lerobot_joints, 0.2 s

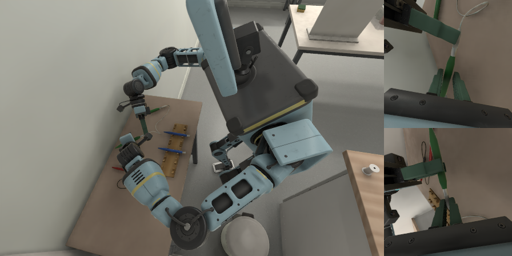R joints 97 44 -68 103 106 -60 -142, 508 -77 65, -2 75 -66, 17 -65 -74, 8. L joints 114 25 -91 90 96 -40 74, 580 -47 58, 18 -72 -67, -18 65 -74, 22. Torso joints 358. Base. Camera 367 399 750, -10 -54 -84, -97 23 -4
{"right_j1.pos": 96.7, "right_j2.pos": 44.3, "right_j3.pos": -67.9, "right_j4.pos": 103.4, "right_j5.pos": 105.8, "right_j6.pos": -60.4, "right_j7.pos": -142.0, "right_grip.pos": 7, "left_j1.pos": 113.6, "left_j2.pos": 25.4, "left_j3.pos": -90.8, "left_j4.pos": 90.0, "left_j5.pos": 96.3, "left_j6.pos": -39.5, "left_j7.pos": 73.6, "left_grip.pos": 20, "t1.pos": 358.0, "forward.pos": 0.0, "left.pos": 0.0, "turn_left.pos": 0.0}

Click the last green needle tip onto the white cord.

{"right_j1.pos": 96.7, "right_j2.pos": 44.4, "right_j3.pos": -67.8, "right_j4.pos": 103.5, "right_j5.pos": 105.9, "right_j6.pos": -60.5, "right_j7.pos": -142.1, "right_grip.pos": 0, "left_j1.pos": 113.7, "left_j2.pos": 25.3, "left_j3.pos": -90.8, "left_j4.pos": 90.0, "left_j5.pos": 96.0, "left_j6.pos": -39.4, "left_j7.pos": 73.7, "left_grip.pos": 29, "t1.pos": 358.0, "forward.pos": -0.1, "left.pos": 0.0, "turn_left.pos": 0.0}
